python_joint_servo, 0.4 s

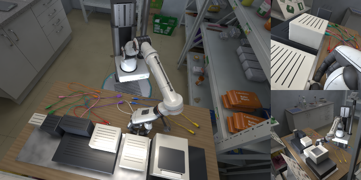R joints -6 38 61 -74 108 99, 752 -93 32, 29 -14 -94, -45 -89 -1, 0, tips 24 54 155, 26 78 157, 9 65 89, -15 61 79, -32 60 72. Torso joints 281. Base. Camera 963 -202 810, -54 18 -82, 23 97 5
arm.servo_j([-0.108, 0.670, 1.072, -1.298, 1.877, 1.734])
arm.gripper.move(0.000)
arm.move_thumb(0.024, 0.054, 0.155)
arm.move_index(0.026, 0.078, 0.157)
arm.move_middle(0.009, 0.065, 0.089)
arm.move_ring(-0.015, 0.061, 0.079)
arm.move_little(-0.032, 0.060, 0.072)
torso.move(0.281)
base.move(0.000, 0.000, 0.000)

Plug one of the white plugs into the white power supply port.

arm.servo_j([-0.107, 0.672, 1.069, -1.298, 1.877, 1.733])
arm.move_thumb(0.028, 0.080, 0.140)
arm.move_index(0.032, 0.052, 0.138)
arm.move_middle(0.009, 0.064, 0.089)
arm.move_ring(-0.015, 0.061, 0.078)
arm.move_little(-0.031, 0.060, 0.072)
